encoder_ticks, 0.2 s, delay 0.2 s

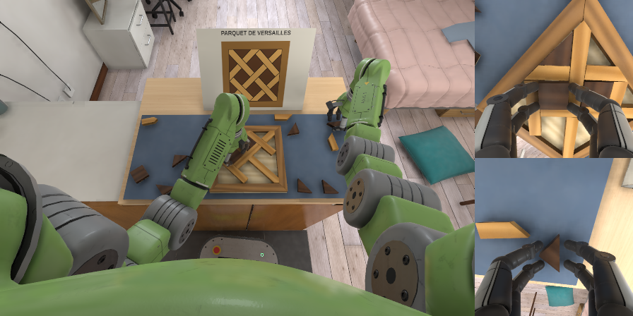R joints 15 47 -5 53 141 116 112, 631 -341 32, 0 0 -100, 97 26 0, 32, tips 18 -24 147, 18 24 146, -18 24 146, -18 -24 147. L joints -22 -16 56 69 127 138 -70, 444 54 55, 0 0 -100, 77 -63 0, 44, tips 18 29 147, 18 -31 146, -18 -30 147, -18 30 147. Torso joints 750. Base. Head 5 64. Camera 96 5 755, 43 4 -90, 9 -100 0
2214,2578,1991,2648,3657,3366,3320,32,18,-24,147,18,24,146,-18,24,146,-18,-24,147,1802,1862,2680,2831,3498,3617,1251,44,18,29,147,18,-31,146,-18,-30,147,-18,30,147,750,0,0,2048,2110,2780

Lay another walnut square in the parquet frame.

2214,2578,1991,2649,3657,3365,3320,22,18,-19,147,18,19,146,-18,20,146,-18,-19,147,1803,1863,2683,2829,3496,3619,1248,31,18,29,147,18,-31,146,-18,-31,147,-18,30,147,750,0,0,2048,2110,2780
